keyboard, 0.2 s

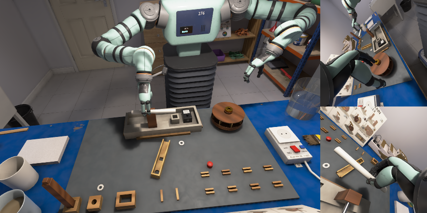R -81 456 500, -1 100 0, -11 -1 -99, 9, tips 12 28 104, 19 49 105, 4 50 105. L 381 439 666, 0 100 0, 92 0 40, 56, tips 13 -5 105, 18 -74 105, 4 -73 105. Base. Camera 650, -5 66 75, 100 7 0

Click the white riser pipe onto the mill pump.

R> x9 B -22 45 0.0
